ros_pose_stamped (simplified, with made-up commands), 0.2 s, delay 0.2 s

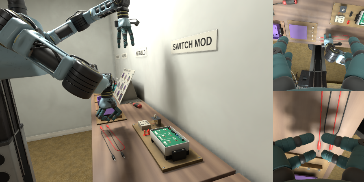R 372 -80 47, 0 0 -100, -99 -14 0, 10, tips 19 -14 108, 19 13 107, -19 13 107, -19 -13 107. L 519 -4 437, 0 0 -100, 0 -100 0, 112, tips 19 66 131, 19 -66 131, -19 -66 131, -19 66 131. Base. Camera 235 -852 361, 35 91 -21, 92 -37 -7
right_pose: {position: {x: 0.3719, y: -0.0800, z: 0.0472}, orientation: {x: 0.754, y: -0.657, z: -0.001, w: 0.001}}
right_gripper: {position: 0.0104}
right_thumb: {thumb_x: 0.0186, thumb_y: -0.0141, thumb_z: 0.1080}
right_index: {index_x: 0.0186, index_y: 0.0125, index_z: 0.1073}
right_middle: {middle_x: -0.0186, middle_y: 0.0125, middle_z: 0.1073}
right_ring: {ring_x: -0.0186, ring_y: -0.0126, ring_z: 0.1074}
left_pose: {position: {x: 0.5188, y: -0.0041, z: 0.4374}, orientation: {x: -1.000, y: 0.000, z: 0.001, w: 0.001}}
left_gripper: {position: 0.1117}
left_thumb: {thumb_x: 0.0186, thumb_y: 0.0661, thumb_z: 0.1310}
left_index: {index_x: 0.0186, index_y: -0.0661, index_z: 0.1310}
left_middle: {middle_x: -0.0186, middle_y: -0.0661, middle_z: 0.1310}
left_ring: {ring_x: -0.0186, ring_y: 0.0661, ring_z: 0.1310}
base: {forward: 0.0000, left: 0.0000, turn_left: 0.000}

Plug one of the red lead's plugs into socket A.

right_pose: {position: {x: 0.3727, y: -0.0779, z: 0.0055}, orientation: {x: 0.773, y: -0.635, z: -0.002, w: 0.000}}
right_gripper: {position: 0.0129}
right_thumb: {thumb_x: 0.0186, thumb_y: -0.0148, thumb_z: 0.1088}
right_index: {index_x: 0.0186, index_y: 0.0149, index_z: 0.1086}
right_middle: {middle_x: -0.0186, middle_y: 0.0149, middle_z: 0.1086}
right_ring: {ring_x: -0.0186, ring_y: -0.0149, ring_z: 0.1086}
left_pose: {position: {x: 0.5189, y: -0.0042, z: 0.4373}, orientation: {x: -1.000, y: 0.000, z: 0.001, w: 0.001}}
